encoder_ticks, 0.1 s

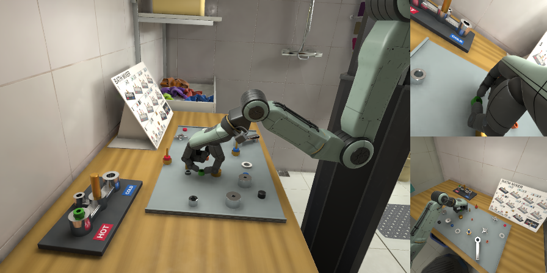R joints 39 -4 123 -14 -82 20, 411 -313 35, 2 -4 -100, 47 -88 4, 5, tips 22 37 129, 24 70 131, 8 53 83, -14 49 75. Torso joints 640. Base. Camera 896 143 456, -67 -62 -41, -69 72 5
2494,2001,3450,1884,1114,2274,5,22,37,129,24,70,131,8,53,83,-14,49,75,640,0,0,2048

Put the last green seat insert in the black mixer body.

2497,2069,3404,1913,1102,2229,0,23,43,126,25,63,128,8,53,82,-14,50,73,640,0,0,2048
